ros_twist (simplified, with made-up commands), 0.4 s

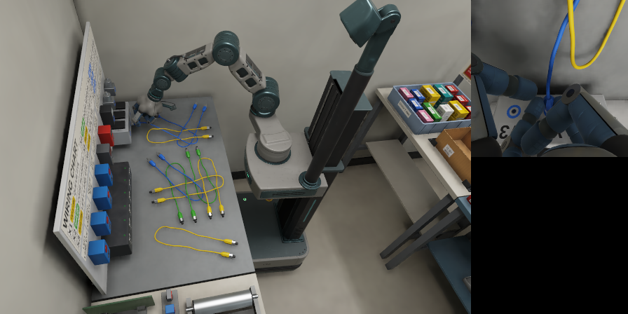R 618 -211 882, 43 3 -90, 59 74 31, 31, tips 0 -31 128, -24 0 98, 0 19 153, -22 0 155. Base. Camera 414 835 1916, -15 -62 -77, -99 12 10

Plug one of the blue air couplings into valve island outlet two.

twist: {linear: {x: 0.004, y: 0.000, z: 0.000}, angular: {x: 0.00, y: 0.00, z: 0.00}}
gripper: {position: 0.016}
thumb: {thumb_x: 0.000, thumb_y: 0.000, thumb_z: 0.000}
index: {index_x: 0.000, index_y: 0.000, index_z: 0.000}
middle: {middle_x: 0.000, middle_y: 0.000, middle_z: 0.000}
ring: {ring_x: 0.000, ring_y: 0.000, ring_z: 0.000}
cmd_vel: {linear: {x: 0.000, y: 0.000}, angular: {z: 0.000}}
